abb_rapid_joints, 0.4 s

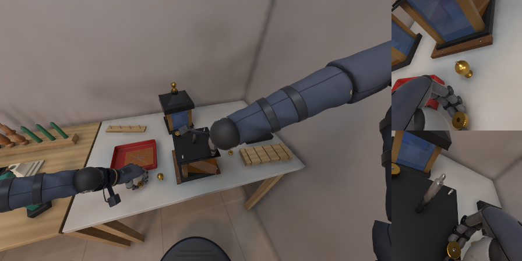R joints 122 22 -122 129 66 -72 121, 444 -69 178, 0 1 -100, 98 -18 -1, 18, tips 16 30 124, 23 64 125, 6 63 125, -10 42 56, -22 42 51. L joints 86 78 -124 130 39 -30 37, 379 244 15, 0 0 -100, -77 63 0, 20, tips 15 -29 124, 24 -63 126, 6 -65 126, -10 -41 61, -22 -40 55. Torso joints 696. Base. Head 0 45. Camera 131 0 591, 71 0 -70, 0 -100 0
T_ROB_R: MoveAbsJ [122.2,22.0,-122.4,129.0,66.4,-72.0,121.2], vmax, fine, tool0;
T_ROB_R: g_MoveTo 18.2;
T_ROB_R: Set_thumb [15.7,29.9,124.2];
T_ROB_R: Set_index [23.2,63.6,124.9];
T_ROB_R: Set_middle [6.4,62.5,124.5];
T_ROB_R: Set_ring [-9.8,42.5,56.2];
T_ROB_R: Set_little [-21.5,41.6,50.9];
T_ROB_L: MoveAbsJ [86.1,78.3,-123.9,130.3,38.6,-29.5,37.3], vmax, fine, tool0;
T_ROB_L: g_MoveTo 19.7;
T_ROB_L: Set_thumb [14.5,-28.9,124.2];
T_ROB_L: Set_index [24.1,-62.7,125.7];
T_ROB_L: Set_middle [6.0,-64.6,125.7];
T_ROB_L: Set_ring [-9.7,-41.3,60.9];
T_ROB_L: Set_little [-21.7,-40.0,55.1];
Set_torso [696.3];
Set_base [0.0,0.0,0.0];
Set_head [0.1,44.8];

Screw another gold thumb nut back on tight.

T_ROB_R: MoveAbsJ [116.1,10.2,-116.3,112.5,90.9,-94.7,154.6], vmax, fine, tool0;
T_ROB_R: g_MoveTo 3.2;
T_ROB_R: Set_thumb [17.8,47.2,119.2];
T_ROB_R: Set_index [22.0,55.9,122.8];
T_ROB_R: Set_middle [6.4,56.4,122.5];
T_ROB_R: Set_ring [-10.1,42.4,56.4];
T_ROB_R: Set_little [-21.1,41.7,50.8];
T_ROB_L: MoveAbsJ [86.0,78.2,-123.8,130.2,38.5,-29.5,37.5], vmax, fine, tool0;
T_ROB_L: g_MoveTo 4.5;
T_ROB_L: Set_thumb [15.5,-34.0,123.3];
T_ROB_L: Set_index [23.0,-59.0,124.9];
T_ROB_L: Set_middle [6.1,-62.7,124.9];
T_ROB_L: Set_ring [-9.7,-41.3,61.0];
T_ROB_L: Set_little [-21.5,-40.0,55.1];
Set_base [0.2,0.0,0.0];
Set_head [0.1,44.9];
